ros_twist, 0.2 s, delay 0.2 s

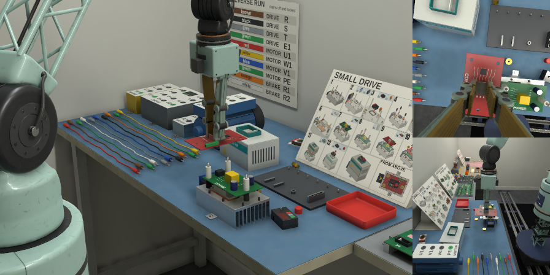R 688 328 174, 0 1 -100, -5 -100 -1, 23. Base. Camera -235 -977 734, 53 78 -34, 82 -57 -3

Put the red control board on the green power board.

twist: {linear: {x: -0.038, y: -0.111, z: -0.005}, angular: {x: 0.00, y: -0.03, z: 1.38}}
gripper: {position: 0.015}
cmd_vel: {linear: {x: 0.000, y: 0.000}, angular: {z: 0.00}}
